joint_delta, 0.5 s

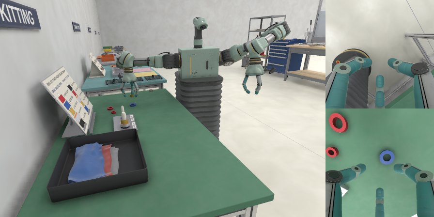R joints 94 110 -80 131 -127 126 44, 212 -500 93, 0 0 -100, -39 92 0, 64, tips 0 -40 147, 34 20 147, -35 20 147. L joints 131 42 -127 116 -98 79 42, 468 220 140, 17 0 -99, 99 0 17, 38, tips 0 27 146, 23 -13 146, -23 -13 146. Torso joints 310. Base. Camera 1505 -348 481, -93 4 -37, 6 100 -5

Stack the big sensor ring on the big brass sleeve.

R515552428535496437516501t500500500i500500500m500500500 L497501502500497501501499t500501500i500500500m500500500 T501 B500500500
